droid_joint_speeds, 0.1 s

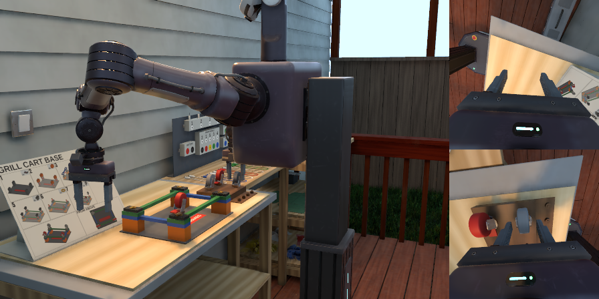R joints 95 73 -122 67 -65 12 -3, 430 -583 82, -1 0 -100, -100 2 1, 52. L joints 121 58 -130 111 -73 11 61, 444 300 196, 0 0 -100, 97 22 0, 70. Torso joints 801. Base. Camera -390 1234 564, 43 -89 -18, -90 -43 0

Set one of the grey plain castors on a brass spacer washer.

[-0.10, -0.04, -0.02, -0.04, 0.10, 0.05, 0.01, 0.77, 0.00, 0.01, 0.00, 0.01, 0.00, 0.00, 0.00, 0.36, 0.000, 0.000, 0.000, 0.00]
